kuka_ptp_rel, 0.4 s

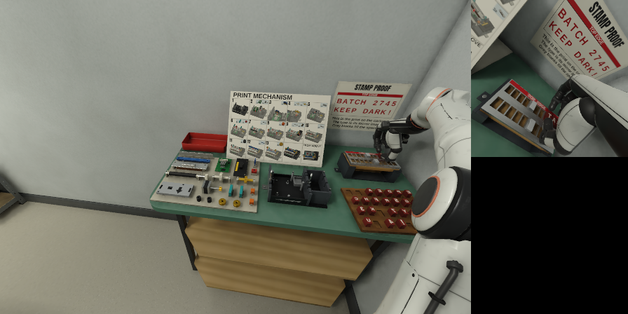R joints 20 28 66 -3 58 -51, 772 -213 82, 2 -15 -99, 99 13 -1, 7, tips 24 46 155, 25 88 157, 9 61 98, -14 58 88, -31 57 78. Torso joints 304. Base. Camera 25 180 535, 77 22 -60, 28 -96 0

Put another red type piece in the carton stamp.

PTP_REL {A1 0.15, A2 -5.32, A3 5.79, A4 1.70, A5 -0.05, A6 -0.98}
GRIP(8.1)
SET_middle({middle_x -1.0, middle_y 1.7, middle_z 4.4})
SET_ring({ring_x 0.2, ring_y -0.4, ring_z 3.2})
SET_little({little_x 1.8, little_y -2.2, little_z 5.9})
